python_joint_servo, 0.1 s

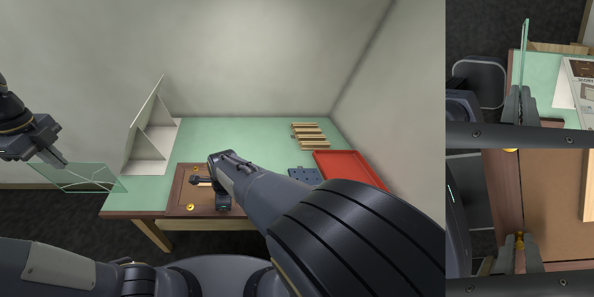R joints -85 39 -55 115 19 54 -69, 313 -1 900, -1 0 -100, 100 0 -1, 11. L joints -80 11 -114 81 -6 93 55, 328 435 1111, 0 0 -100, 100 0 0, 2. Torso joints 437. Base. Head 0 46. Camera 52 2 1452, 70 0 -72, 0 -100 0
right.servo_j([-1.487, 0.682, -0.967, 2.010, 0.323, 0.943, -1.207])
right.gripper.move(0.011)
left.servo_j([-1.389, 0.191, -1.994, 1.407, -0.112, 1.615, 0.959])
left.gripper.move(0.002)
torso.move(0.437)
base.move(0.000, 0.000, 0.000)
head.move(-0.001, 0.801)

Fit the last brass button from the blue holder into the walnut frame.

right.servo_j([-1.480, 0.689, -0.960, 2.014, 0.327, 0.932, -1.209])
right.gripper.move(0.000)
left.servo_j([-1.389, 0.190, -1.994, 1.405, -0.111, 1.617, 0.959])
left.gripper.move(0.000)
head.move(0.002, 0.800)
